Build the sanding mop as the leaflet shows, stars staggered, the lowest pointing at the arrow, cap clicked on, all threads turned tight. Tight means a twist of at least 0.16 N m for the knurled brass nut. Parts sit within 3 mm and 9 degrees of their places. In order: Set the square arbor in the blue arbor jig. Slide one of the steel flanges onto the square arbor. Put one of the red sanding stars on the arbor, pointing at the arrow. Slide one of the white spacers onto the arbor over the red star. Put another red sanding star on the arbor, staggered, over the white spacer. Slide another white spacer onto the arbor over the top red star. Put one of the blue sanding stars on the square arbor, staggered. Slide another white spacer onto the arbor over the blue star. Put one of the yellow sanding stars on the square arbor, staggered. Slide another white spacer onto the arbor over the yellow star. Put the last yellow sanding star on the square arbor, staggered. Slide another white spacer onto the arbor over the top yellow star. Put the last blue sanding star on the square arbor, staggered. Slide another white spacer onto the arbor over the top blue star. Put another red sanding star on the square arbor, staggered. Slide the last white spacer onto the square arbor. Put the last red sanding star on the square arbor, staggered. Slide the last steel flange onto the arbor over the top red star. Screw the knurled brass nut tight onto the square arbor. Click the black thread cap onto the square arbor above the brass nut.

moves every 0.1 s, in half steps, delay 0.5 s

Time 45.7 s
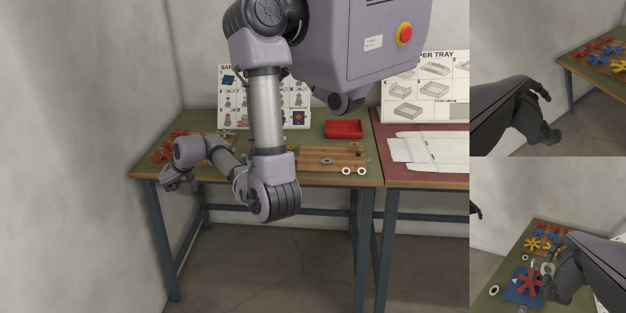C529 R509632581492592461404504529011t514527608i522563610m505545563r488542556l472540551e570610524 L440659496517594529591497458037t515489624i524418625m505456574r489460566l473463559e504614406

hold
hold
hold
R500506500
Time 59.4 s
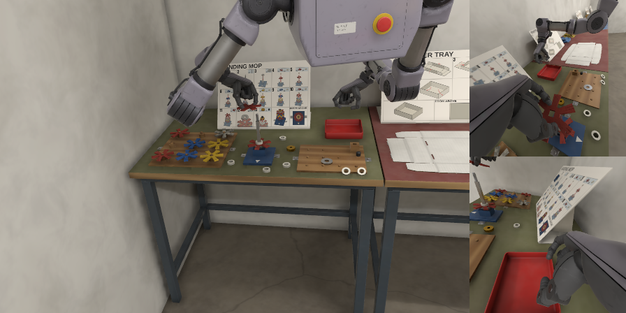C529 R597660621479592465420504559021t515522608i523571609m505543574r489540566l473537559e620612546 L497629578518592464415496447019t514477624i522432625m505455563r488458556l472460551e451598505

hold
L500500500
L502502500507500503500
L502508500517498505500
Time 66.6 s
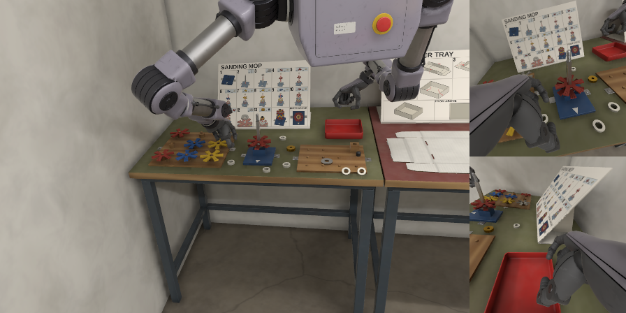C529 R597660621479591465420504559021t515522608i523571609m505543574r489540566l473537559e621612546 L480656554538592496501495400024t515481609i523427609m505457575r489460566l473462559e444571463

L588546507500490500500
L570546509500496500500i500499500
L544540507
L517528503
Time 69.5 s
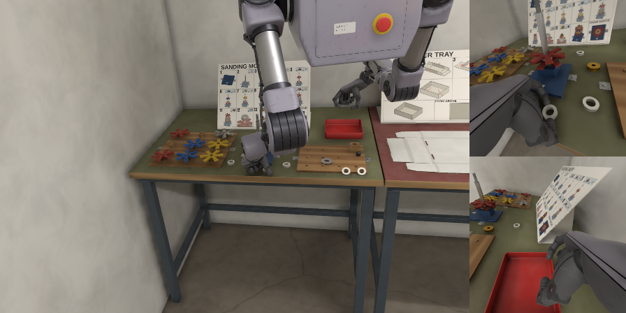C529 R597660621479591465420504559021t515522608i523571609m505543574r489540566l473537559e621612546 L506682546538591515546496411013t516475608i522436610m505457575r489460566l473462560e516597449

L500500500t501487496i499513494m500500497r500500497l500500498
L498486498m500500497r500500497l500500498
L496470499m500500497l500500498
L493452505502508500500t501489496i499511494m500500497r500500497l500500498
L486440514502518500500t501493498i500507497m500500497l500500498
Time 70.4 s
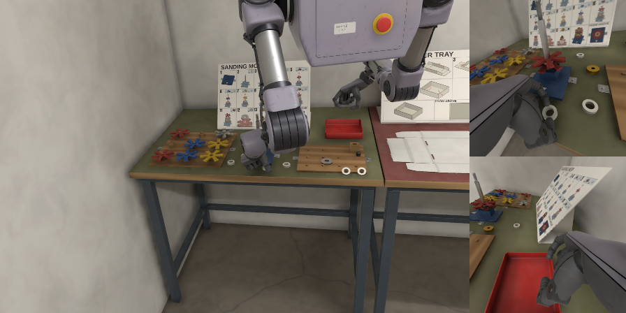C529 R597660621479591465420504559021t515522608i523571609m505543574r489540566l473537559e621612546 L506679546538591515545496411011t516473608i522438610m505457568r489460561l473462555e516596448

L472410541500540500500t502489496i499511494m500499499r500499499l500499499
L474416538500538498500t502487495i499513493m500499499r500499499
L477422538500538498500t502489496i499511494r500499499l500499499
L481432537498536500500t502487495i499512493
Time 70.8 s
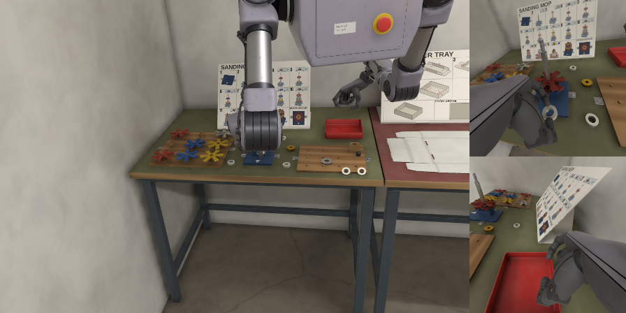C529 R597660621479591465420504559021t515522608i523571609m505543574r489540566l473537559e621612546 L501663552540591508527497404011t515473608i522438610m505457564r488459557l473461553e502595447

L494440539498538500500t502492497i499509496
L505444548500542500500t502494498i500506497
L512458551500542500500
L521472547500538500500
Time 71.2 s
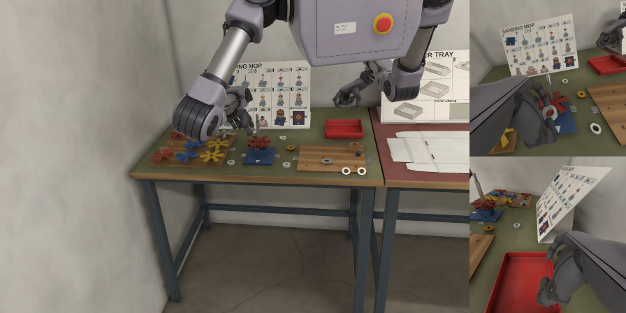C529 R597660621479591465420504559021t515522608i523571609m505543574r489540566l473537559e621612546 L496645559540591496499496400012t515473608i522438610m505455563r488458556l472460551e464587456

L534488539500534498500
L538498535500532498500
L528512526500524498500
L517524516500514500500t501493497i499508496
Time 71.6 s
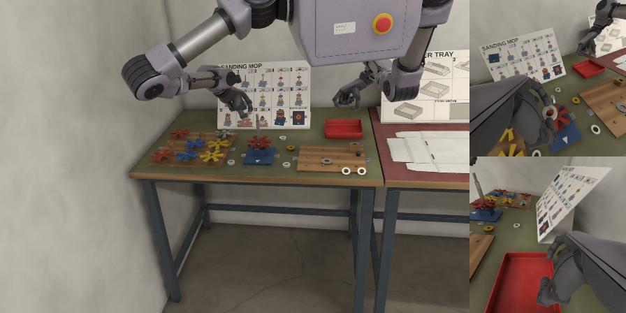C529 R597660621479591465420504559021t515522608i523571609m505543574r489540566l473537559e621612546 L495633568537592484471496404012t516473608i522438610m505455563r488457556l472460551e433567479

L507524505t501494498i500506497
L502514502
hold
hold
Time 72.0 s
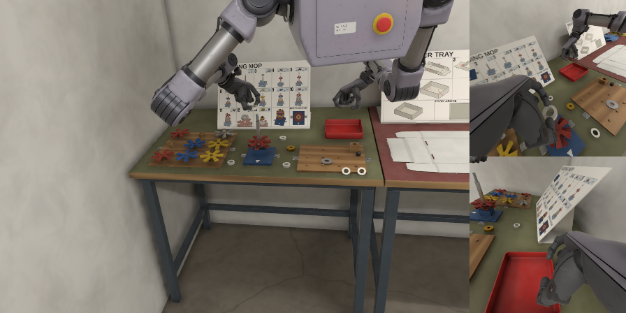C529 R597660621479592465420504559021t515522608i523571609m505543574r489540566l473537559e621612546 L501631575533591476450496414012t516473608i522438610m505455563r488457556l472460551e445589487

L500502500
L502508500
L502514502
L502522502
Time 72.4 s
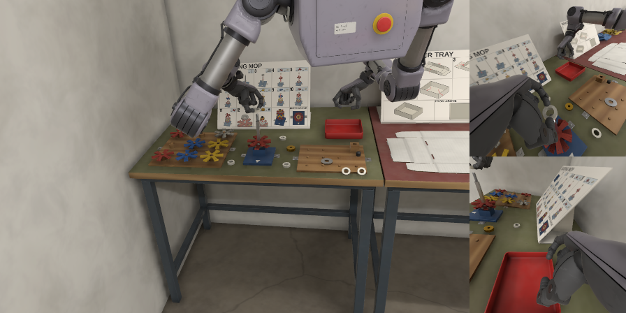C529 R597660621479591465420504559021t515522608i523571609m505543574r489540566l473537559e621612546 L502635576532591475446496416012t516473608i522438610m505455563r488457556l472460551e455600490

L502530502
L500536500
L500538500
L500534500
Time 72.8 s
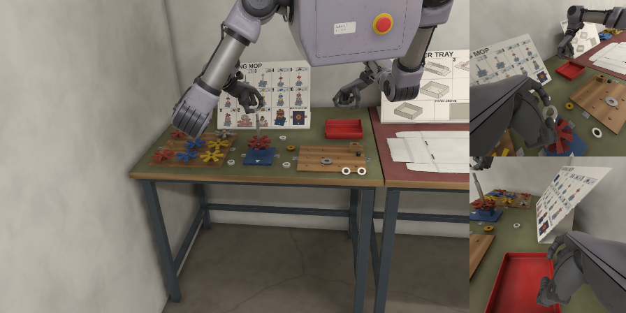C529 R597660621479591465420504559021t515522608i523571609m505543574r489540566l473537559e621612546 L502636576532591475446496416012t516473608i522438610m505455563r488457556l472460551e456600490

L500532500
L500546500
L500564500
L502576500
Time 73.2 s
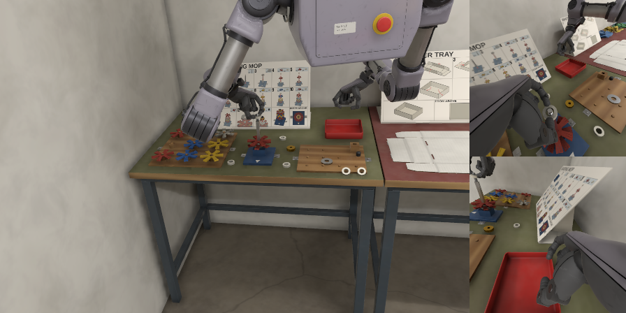C529 R597660621479592465420504559021t515522608i523571609m505543574r489540566l473537559e621612546 L503642577532591475446496416012t516473608i522438610m505455563r488457556l472460551e462604489

L500572500t501493497i499508496
L500554500t501491497i499509496
L500530500t501490496i499510495
L500512500t501492497i499509496
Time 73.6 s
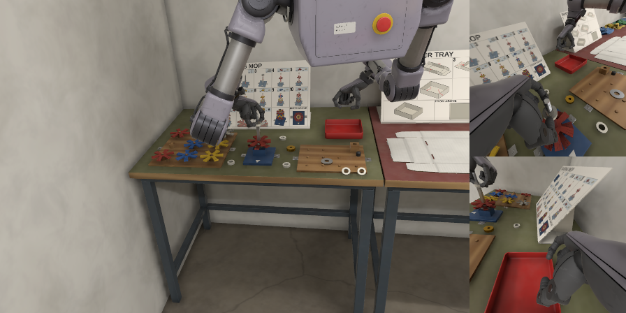C529 R597660621479591465420504559021t515522608i523571609m505543574r489540566l473537559e621612546 L502651577532591475446496416012t516473608i522438610m505455563r488457556l472460551e468607488

Lt501494498i499506497
L500500500
hold
Lt501496499i500505498
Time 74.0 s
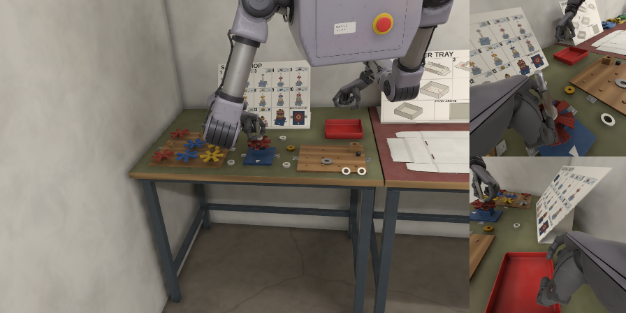C529 R597660621479592465420504559021t515522608i523571609m505543574r489540566l473537559e621612546 L503664577532591475446496416012t516473608i522438610m505455563r488457556l472460551e476611489

Lt500499499i500502499
L500498500t500501500i500499500
hold
L500496500t500501500i500499500
L498488502t500501500i500499500
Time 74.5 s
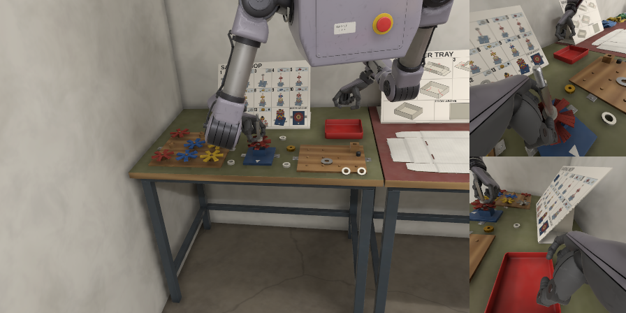C529 R597660621479591465420504559021t515522608i523571609m505543574r489540566l473537559e621612546 L503665577532591475447496416012t516473608i522438610m505455563r488457556l472460551e477612489

L493478507t500503500i500497500
L475474522t500507500i501493500m500501503r500501503l500501502
L459474537t500505500m500502507r500501505l500501504
L455478539t500501500m500502507r500501505l500501505
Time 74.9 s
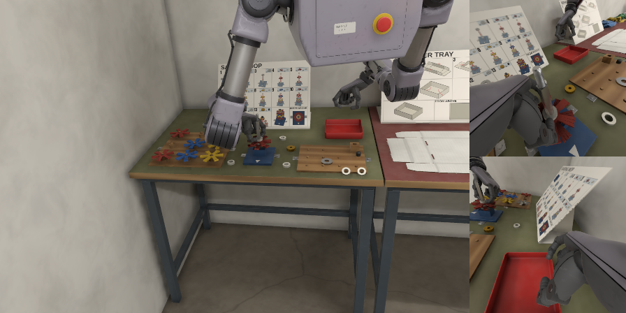C529 R597660621479591465420504559021t515522608i523571609m505543574r489540566l473537559e621612546 L503664577532591475447496416014t515474608i522436610m505455563r488457556l472460551e477612489

L462482532t500498500i500499499m500501507r500501506l500501505
L480490517m500500505r500501505l500501504
Lr500501504l500501503
Lm500499502
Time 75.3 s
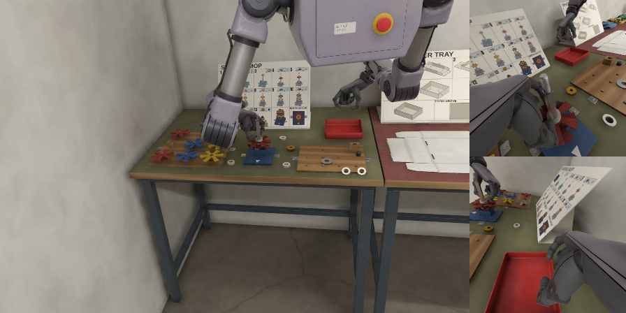C529 R597660621479591465420504559021t515522608i523571609m505543574r489540566l473537559e621612546 L501661578532591475446496416019t515478608i523433610m505455563r488458556l472460551e473610490

Ll500500501
Li500500501l500500501
Lt500502503i500496506
Lt500510512i501486514
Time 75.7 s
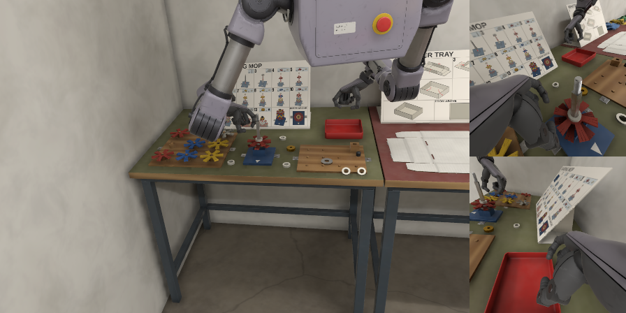C529 R597660621479591465420504559021t515522608i523571609m505543574r489540566l473537559e621612546 L493657585532591475446496416021t515479608i523429609m505457572r489459564l473462557e465608497

Lt499523515i502474514
Lt500528510i502475508
Lt500523503i502482501
hold
hold
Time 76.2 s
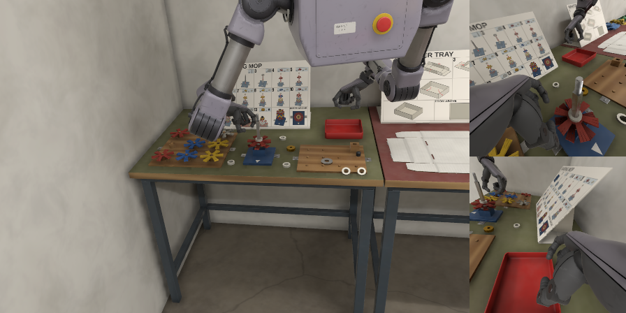C529 R597660621479591465420504559021t515522608i523571609m505543574r489540566l473537559e621612546 L493657585532591475447496416022t515479609i523428612m505456574r489460565l473462559e465608497

hold
L484502504500494500500t500494501i500502500
L467502509500486500500t500491501i499505501
L444504515500476500500t500488501i499508501
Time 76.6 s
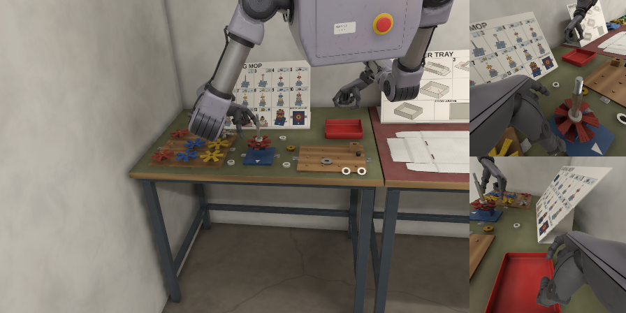C529 R597660621479591465420504559021t515522608i523571609m505543574r489540566l473537559e621612546 L493657585532591475447496416065t515507624i526398625m505456574r489460565l473462560e465608497

L426504519500466500500t500489500i499509500
L411506524500460500500t500489500i499510500
L407506524500456500500t500494500i499510500
L405508527500456500500t500494500i499510500
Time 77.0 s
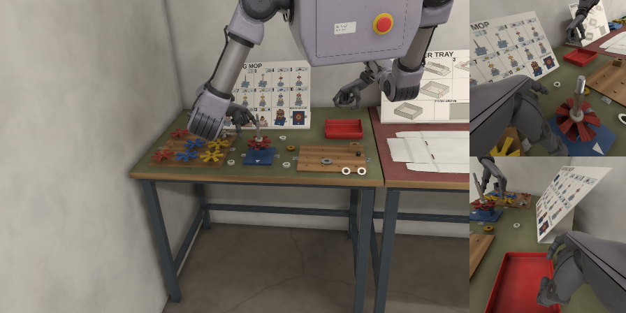C529 R597660621479592465420504559021t515522608i523571609m505543574r489540566l473537559e621612546 L491657586533591476449496414067t515508624i526397625m505456574r489460565l473462560e465607497

L405508527502456502500t500495500i500505500
L405508527502456502500i500505500
L407506524500456502500t500495500i500505500
L407506524500456500500t500501500i500501500
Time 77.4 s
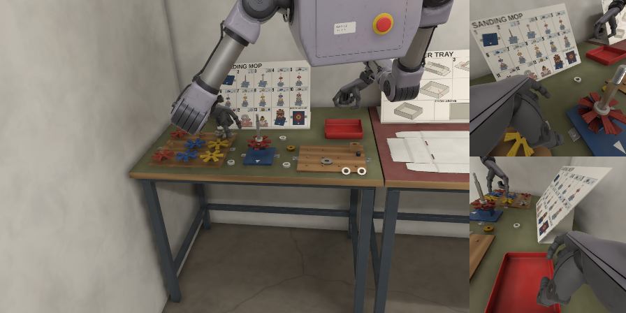C529 R597660621479591465420504559021t515522608i523571609m505543574r489540566l473537559e621612546 L476658590538591484470495405047t515494624i525409625m505456574r489460565l473462560e455600495

L409508524500458500500t500499500i500503500
L417508523500462502500t500501500i500499500
L432508519500468502500
L457516513500478502500i500499500
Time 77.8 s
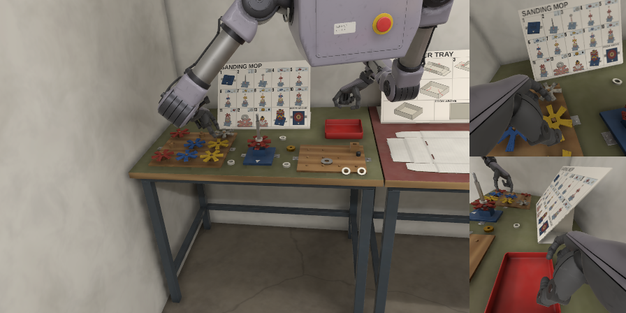C529 R597660621479591465420504559021t515522608i523571609m505543574r489540566l473537559e621612546 L457659596541591497501496400037t515489624i524417626m505456574r489460565l473462560e447594495

L479524507500488500500
L492518503
L498508500
hold
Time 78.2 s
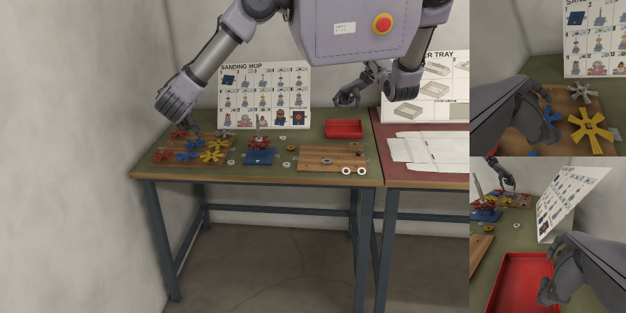C529 R597660621479591465420504559021t515522608i523571609m505543574r489540566l473537559e621612546 L439661601540591508529495404035t515488624i524419626m505456574r489460565l473462560e445592498

hold
L500514500
L500528500
L502538502
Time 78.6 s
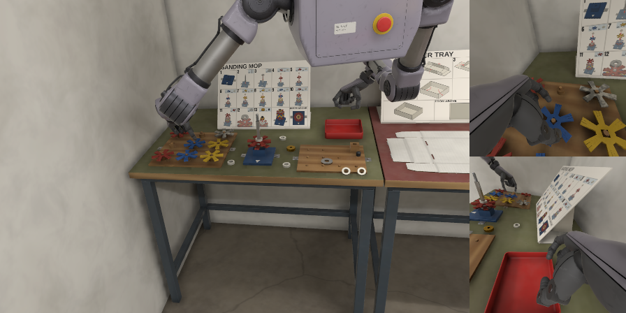C529 R597660621479592465420504559021t515522608i523571609m505543574r489540566l473537559e621612546 L434664603540591511536495407036t515488624i524419626m505456574r489460565l473462560e447594500

L502540500
L500534500
L500524500
L498510500
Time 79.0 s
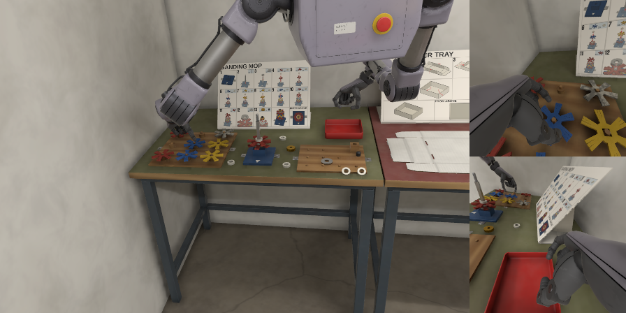C529 R597660621479591465420504559021t515522608i523571609m505543574r489540566l473537559e621612546 L434666602540591511536495407036t515488624i524419626m505456574r489460565l473462560e447595500

hold
hold
hold
Lt500499500i500502500
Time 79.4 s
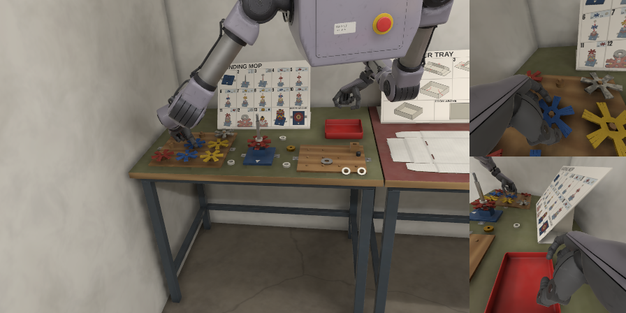C529 R597660621479592465420504559021t515522608i523571609m505543574r489540566l473537559e621612546 L435673602540591511536495407036t515488624i524419626m505456574r489460565l473462560e452599503

Lt500495500i500505500
hold
Li500505500
Lt500497500i500505500
Lt500497500i500505500
Lt500496500i500505500
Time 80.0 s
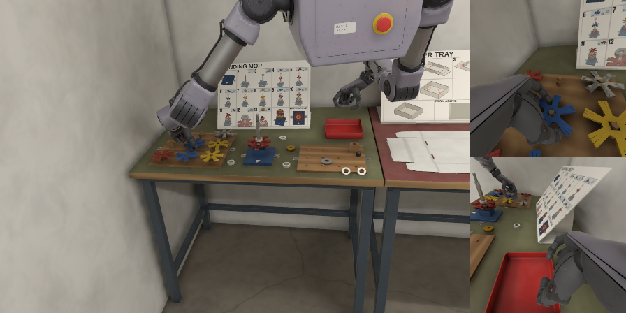C529 R597660621479591465420504559021t515522608i523571609m505543574r489540566l473537559e621612546 L434674602540591511536495407035t515488624i524420626m505456574r489460565l473462560e452599504

Lt500496500i500505500
Lt500496500i500505500
hold
Lt500491499i499509498m500500498r500500498l500500498
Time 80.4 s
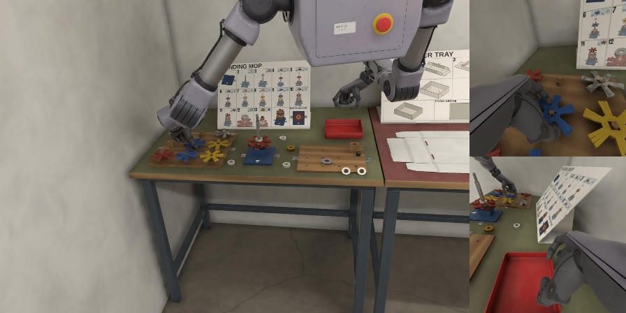C529 R597660621479591465420504559021t515522608i523571609m505543574r489540566l473537559e621612546 L434674602540591511536495407027t515483624i523426626m505456574r489460565l473462560e452599504

Lt501485497i499514496m500500497r500500497
L500498500t502484497i499514496m500500497l500500497
L500486500t502483496i499515495m500500497r500500497
L504470499500502500500t502485497i499515496m500500497r500500497l500500498
L517454493500508500500m500500497l500500498
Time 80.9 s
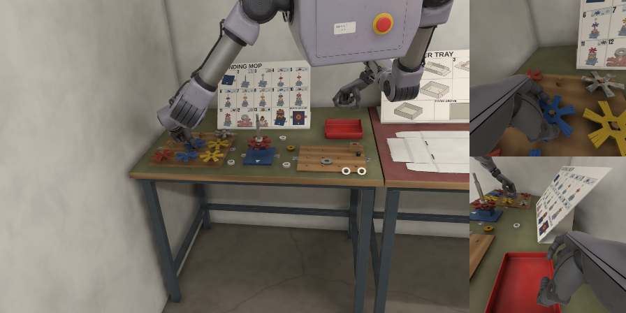C529 R597660621479591465420504559021t515522608i523571609m505543574r489540566l473537559e621612546 L434674603540591511536495407023t515481625i523430626m505456574r489460565l473462560e452599504

L534442487500514500500i499515496m500500497r500499497l500500498
L554430480500522500500
L571424475500530500500t504485497m500500497r500499497l500499498
L581424471500534498500
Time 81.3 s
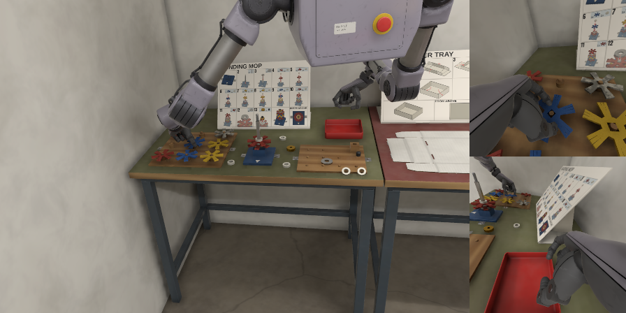C529 R597660621479591465420504559021t515522608i523571609m505543574r489540566l473537559e621612546 L434672603540591511536495407017t514476624i522433625m505456570r489460562l473462556e452599504

L584426469500536498500m500500497r500499498l500499498
L586430469500536498500
L590432466500538498500
L590440466500538498500m500499499r500499500l500499499
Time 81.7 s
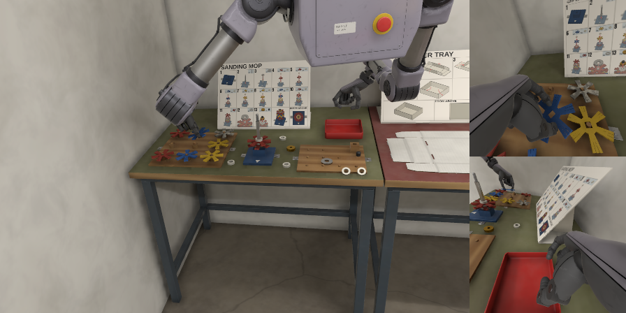C529 R597660621479591465420504559021t515522608i523571609m505543574r489540566l473537559e621612546 L443659599540592506525496403017t514477624i522433625m505456567r488459558l473462554e446592497

L592446468500538498500
L596452467500540498500
L600456464500542498500
L600462464500542498500
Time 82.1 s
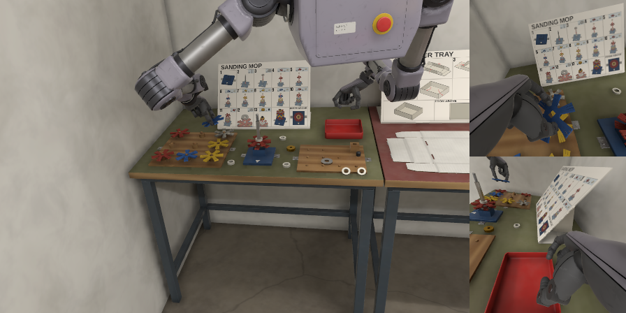C529 R597660621479591465420504559021t515522608i523571609m505543574r489540566l473537559e621612546 L460645592540592496500496400017t515477624i522433625m505456564r488458556l473461552e436579491

L596470465498540498500
L583482471500534498500
L567492478500528498500
L542510485500518498500
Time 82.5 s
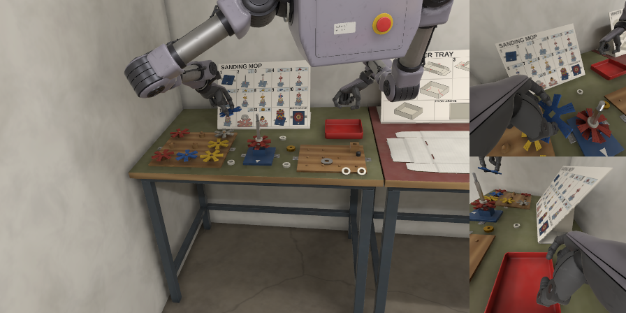C529 R597660621479591465420504559021t515522608i523571609m505543574r489540566l473537559e621612546 L479634585537592486473496404017t515477624i522433625m505455563r488457556l472460551e431570492

L523524492498510500500
L510520498
hold
L498500500
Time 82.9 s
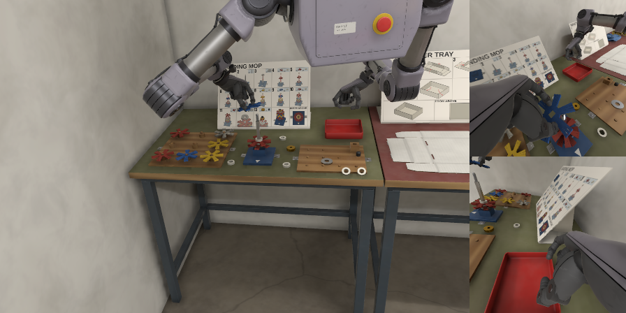C529 R597660621479592465420504559021t515522608i523571609m505543574r489540566l473537559e620612546 L497629578533591476450496414017t515477624i522433625m505455563r488457556l472460551e440584491

hold
L500500500502500500500
L502502502509500509500
L504506499515500518500
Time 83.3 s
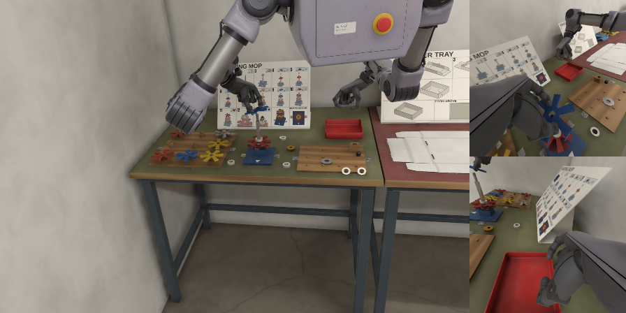C529 R597660621479592465420504559021t515522608i523571609m505543574r489540566l473537559e620612546 L502632576531591474444495417017t515477624i522433625m505455563r488457556l472460551e452597491

L508506497517498522500
L508508497519498521500
L504514499512498514500
L500524500505500507500
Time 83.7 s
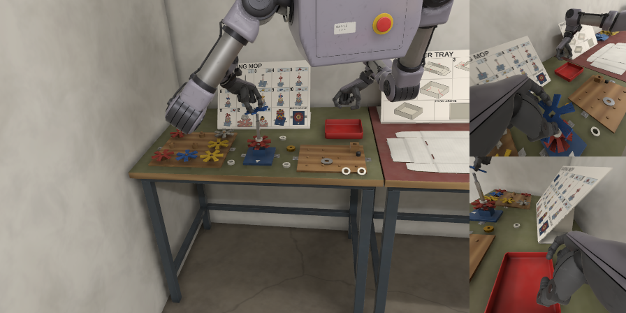C529 R597660621479591465420504559021t515522608i523571609m505543574r489540566l473537559e621612546 L501632576531592475444496417017t515477624i522433625m505455563r488457556l472460551e452597491

L498534500
L500540500
L500532500
L500524500
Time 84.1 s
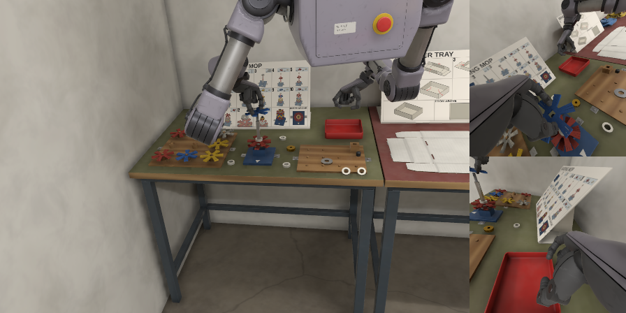C529 R597660621479591465420504559021t515522608i523571609m505543574r489540566l473537559e621612546 L502634576518598487446499416017t515477624i522433625m505455563r488457556l472460551e465605486

L500516500
L500514500
L500508500
hold
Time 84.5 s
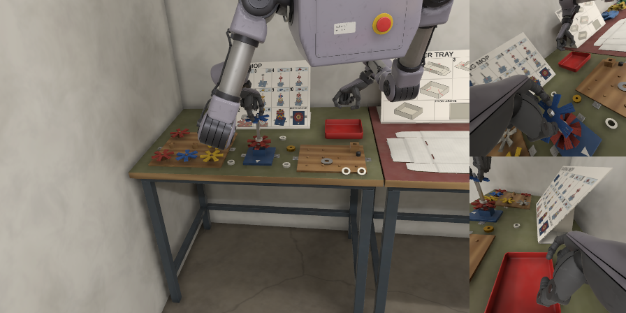C529 R597660621479591465420504559021t515522608i523571609m505543574r489540566l473537559e621612546 L502641577516598488446498416017t515477624i522433625m505455563r488457556l472460551e473609484

hold
hold
L500526500495500495500
L498554502490500489500
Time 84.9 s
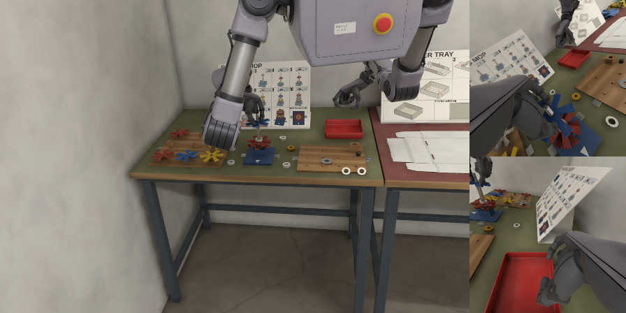C529 R597660621479591465420504559021t515522608i523571609m505543574r489540566l473537559e621612546 L502644577516598488446498416017t515477624i522433625m505455563r488457556l472460551e476610484

L496568503485500484500
L496562503488500486500
L498544502493500491500
L500528500
L500512500
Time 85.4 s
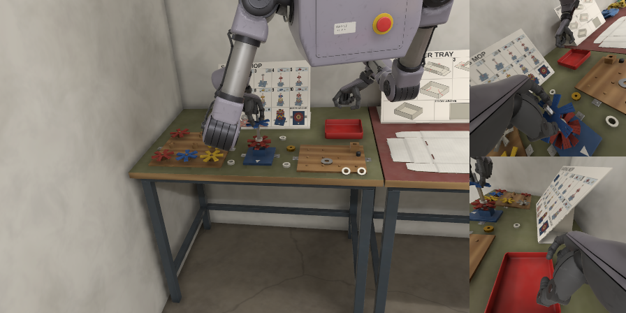C529 R597660621479591465420504559021t515522608i523571609m505543574r489540566l473537559e621612546 L502646577517598487446498416017t515477624i522433625m505455563r488457556l472460551e476610484

L500504500
hold
hold
hold
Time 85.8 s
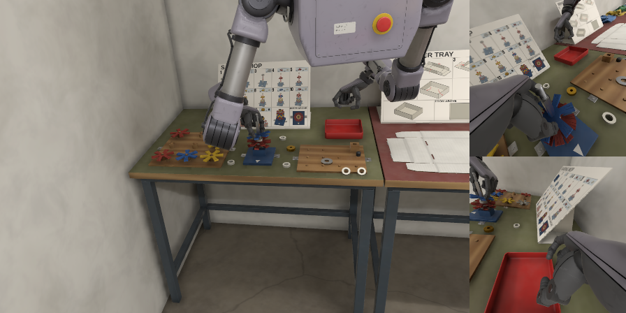C529 R597660621479592465420504559021t515522608i523571609m505543574r489540566l473537559e620612546 L502658577526594479445496416017t515477624i522433625m505455563r488457556l472460551e476611487

L500498500t501488497i499511497
Lt501496499i500504499
L500498500t500501500i500499500
hold
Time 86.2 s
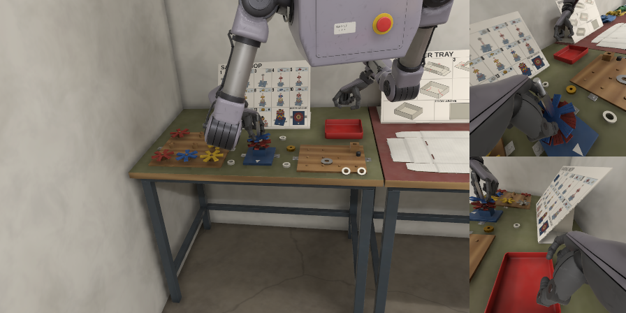C529 R597660621479591465420504559021t515522608i523571609m505543574r489540566l473537559e621612546 L502660577526594479445496416017t515477624i522433625m505455563r488457556l472460551e477611487

L500498500t500501500i500499500
L500498500t500501500i500499500
L498490502t500504500i500497500
L493480507t501508500i501492500m500501503r500501503l500501502
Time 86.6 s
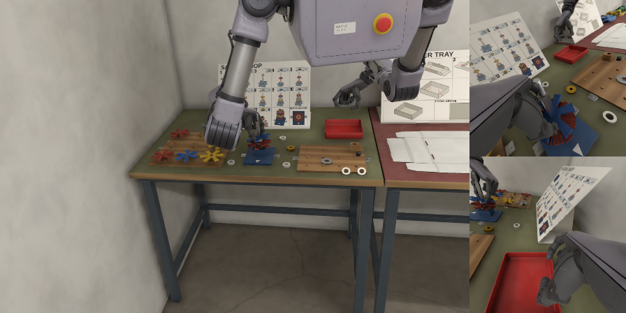C529 R597660621479591465420504559021t515522608i523571609m505543574r489540566l473537559e621612546 L502660577526594479445496416018t514477624i522433625m505455563r488457556l472460551e477611487

L475474522t500512500i501487500m500501506r500501505l500501504
L457474537t500513500i501488500r500501505l500501504
L453478540t500508500i501494500m500500506r500501505l500501505
L463482534t500501500i500499500m500500506r500501504l500501504
